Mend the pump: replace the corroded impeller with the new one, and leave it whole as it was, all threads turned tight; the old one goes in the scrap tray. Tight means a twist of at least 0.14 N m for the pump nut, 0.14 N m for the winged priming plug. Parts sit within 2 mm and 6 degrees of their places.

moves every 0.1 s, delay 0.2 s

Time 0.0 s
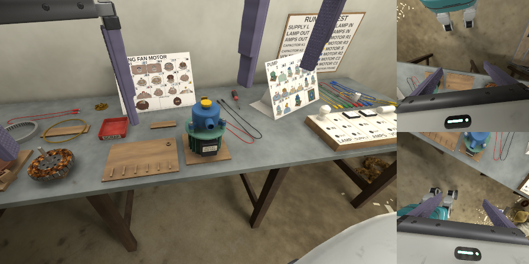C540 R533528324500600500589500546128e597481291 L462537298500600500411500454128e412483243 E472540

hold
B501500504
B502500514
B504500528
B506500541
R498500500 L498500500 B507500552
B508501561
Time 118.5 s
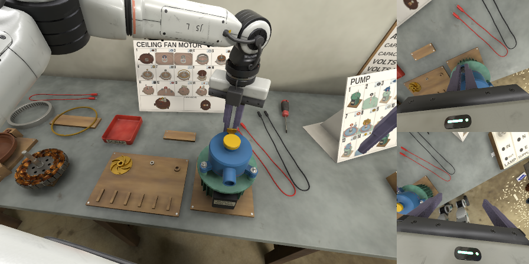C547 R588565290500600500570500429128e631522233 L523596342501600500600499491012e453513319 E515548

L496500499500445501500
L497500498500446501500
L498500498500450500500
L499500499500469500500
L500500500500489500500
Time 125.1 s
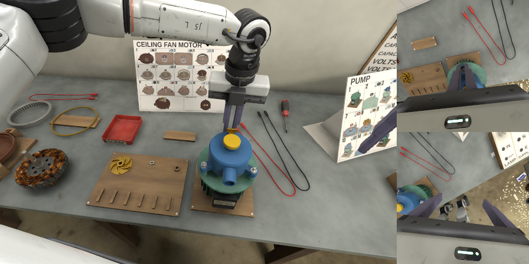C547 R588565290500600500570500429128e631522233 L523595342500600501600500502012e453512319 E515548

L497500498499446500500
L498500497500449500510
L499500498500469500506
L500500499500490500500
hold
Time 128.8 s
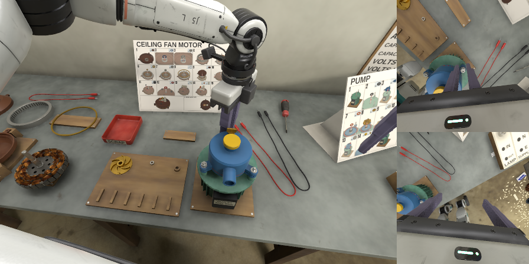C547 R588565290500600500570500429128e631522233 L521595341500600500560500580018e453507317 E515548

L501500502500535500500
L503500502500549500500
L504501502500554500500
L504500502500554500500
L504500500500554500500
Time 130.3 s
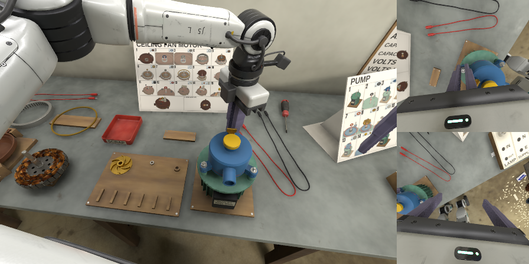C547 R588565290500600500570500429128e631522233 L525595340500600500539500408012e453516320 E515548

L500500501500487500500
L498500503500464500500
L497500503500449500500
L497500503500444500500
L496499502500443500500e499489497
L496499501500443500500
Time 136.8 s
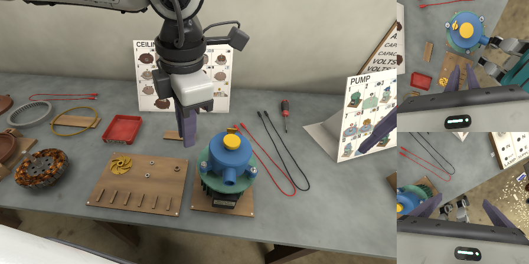C547 R588565290500600500570500429128e631522233 L499577315499600500539500408020e427503315 E515548

L501535499
L500527501
L500519501e501506502
L500514500
L500506500
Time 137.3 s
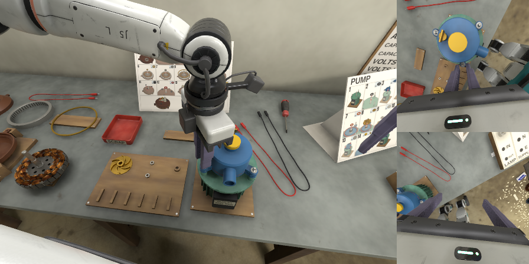C547 R588565290500600500570500429128e631522233 L503594314500600500539500408020e431510318 E515548

L500502499500500500480
L500500500
hold
hold
hold
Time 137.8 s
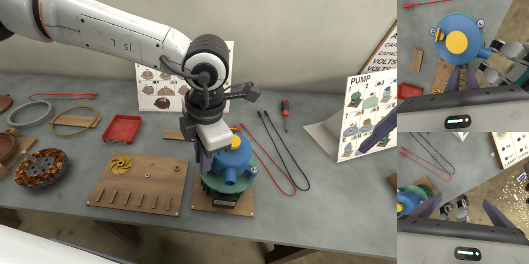C547 R588564290500600500570500429128e631522233 L503596314500600500539500408012e431510319 E515548

hold
L500500500500482500500
L501500499500464500500
L501500499500459500500
L501500499501461500510
L501500500501476500506
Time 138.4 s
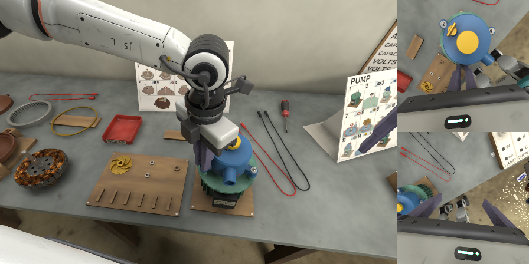C547 R588564290500600500570500429128e631522233 L504596314500600500579500438012e431509318 E515548

L500500500500492500500
hold
hold
hold
L500500500500503500500e500497499
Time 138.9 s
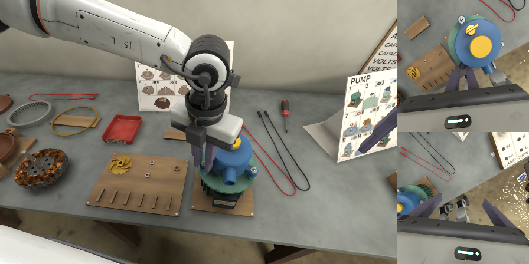C547 R588565290500600500570500429128e631522233 L504596314500600500587500450018e432508318 E515548

L498500499500520500500e497500500
L496500498500537500500
L496500500500544500500
L497500502500545500500
L498500503500545500500e497505501
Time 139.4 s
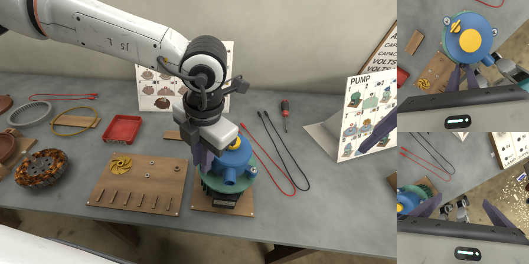C547 R588565290500600500570500429128e631522233 L502596313500600500547500412018e430510318 E515548

L499500503500542500482
L500500502500526500500
hold
L500500500500501500500
hold
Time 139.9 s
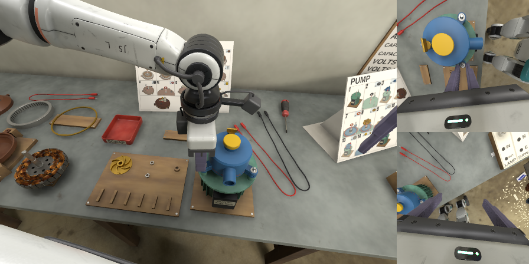C547 R588565290500600500570500429128e631522233 L502596314500600500500500400018e429512319 E515548

hold
L500500500500496500500
L500500499500480500500
L501500498500462500500
L501500497500454500500
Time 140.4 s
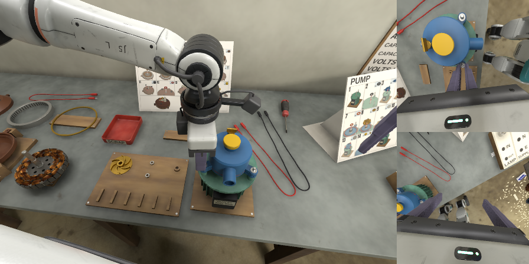C547 R588565290500600500570500429128e631522233 L502596314500600500521500402012e429512319 E515548

L502500497500453500500e505489497
L503500498500453500500
L503500498500453500500
L503500499500453500500
L503500499500457500510
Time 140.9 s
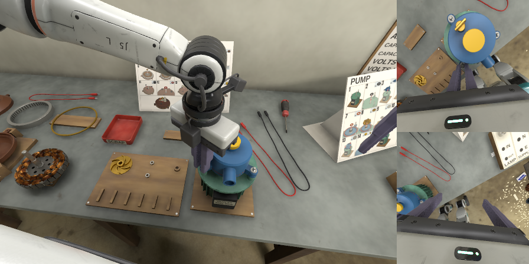C547 R588565290500600500570500429128e631522233 L503596312500600500590500456012e431507318 E515548

L502500500500473500506
L501500500
hold
L502500500500504500500
L499500500500524500500
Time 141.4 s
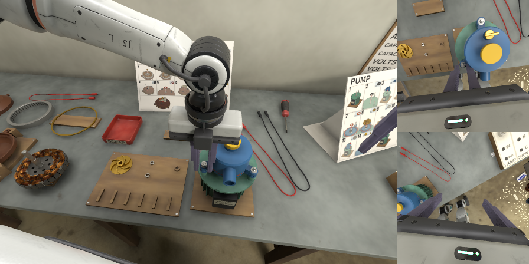C547 R588565290500600500570500429128e631522233 L504596312500600500599500488018e433505317 E515548

L497500501500544500500e494506502
L496500502500553500500
L496500503500554500500
L497500503500554500500
L498501503500555500500e497508502
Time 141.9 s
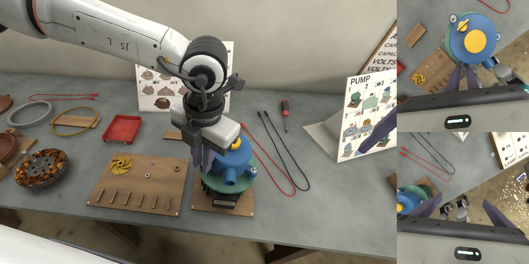C547 R588565290500600500570500429128e631522233 L502596313500600500563500422018e430509318 E515548

L500500504500555500500
L500500504500554500500
L501500504500554500500
L501500504500551500482e501504501
L501500503501531500500e501500500
